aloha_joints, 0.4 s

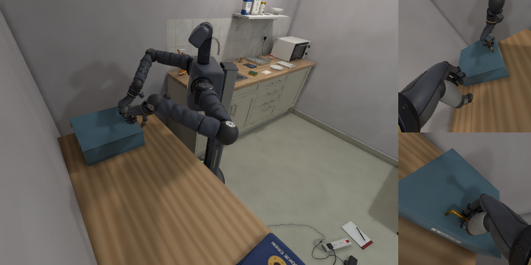R joints 93 28 -111 106 51 -50 66, 534 -16 947, 0 0 -100, 86 50 0, 0, tips 15 40 123, 21 54 126, 4 51 123, -12 54 120, -27 59 109. L joints 89 100 -77 131 106 -52 -11, 401 312 1122, 14 -11 -98, -76 63 -18, 31, tips 15 -24 124, 21 -70 125, 4 -70 125, -13 -70 121, -28 -73 110. Torso joints 739. Base. Camera 253 1101 1690, -16 -77 -62, -99 13 9
[1.552, 1.743, -1.345, 2.279, 1.846, -0.906, -0.186, 0.32, 0.015, -0.024, 0.124, 0.021, -0.070, 0.125, 0.004, -0.070, 0.125, -0.013, -0.070, 0.121, -0.028, -0.073, 0.110, 1.619, 0.487, -1.935, 1.845, 0.894, -0.864, 1.156, 0.00, 0.015, 0.040, 0.123, 0.021, 0.054, 0.126, 0.004, 0.051, 0.123, -0.012, 0.054, 0.120, -0.027, 0.059, 0.109, 0.739, 0.000, 0.000, 0.000]

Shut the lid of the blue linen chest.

[1.552, 1.744, -1.345, 2.279, 1.845, -0.907, -0.186, 0.33, 0.015, -0.024, 0.124, 0.021, -0.070, 0.125, 0.004, -0.070, 0.125, -0.013, -0.070, 0.121, -0.028, -0.073, 0.110, 1.620, 0.487, -1.934, 1.845, 0.897, -0.864, 1.153, 0.31, 0.015, 0.024, 0.124, 0.021, 0.070, 0.126, 0.004, 0.069, 0.125, -0.012, 0.070, 0.121, -0.028, 0.072, 0.109, 0.739, 0.000, 0.000, 0.000]
